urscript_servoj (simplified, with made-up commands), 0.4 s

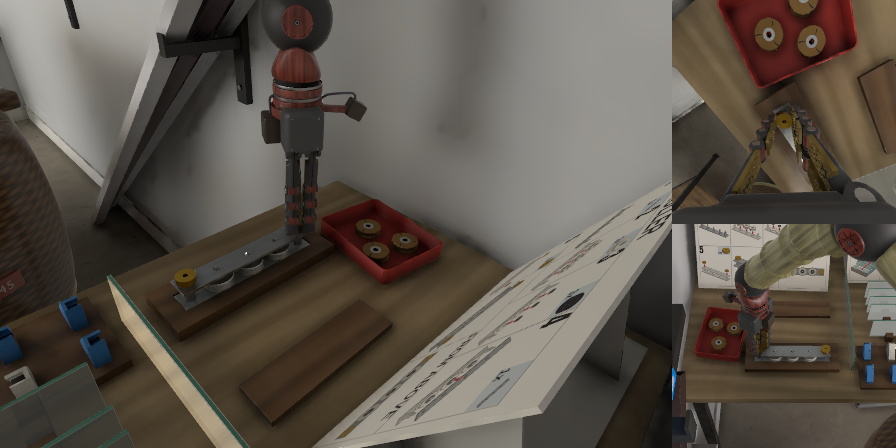R joints -28 21 36 88 0 35 167, 527 271 68, 0 0 -100, 66 -75 0, 24. Torso joints 262. Camera 790 -201 418, -32 76 -56, 91 42 5
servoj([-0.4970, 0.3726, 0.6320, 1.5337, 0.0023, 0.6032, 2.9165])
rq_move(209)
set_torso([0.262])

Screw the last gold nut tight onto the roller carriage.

servoj([-0.4977, 0.3719, 0.6321, 1.5344, -0.0061, 0.6035, 2.9186])
rq_move(180)
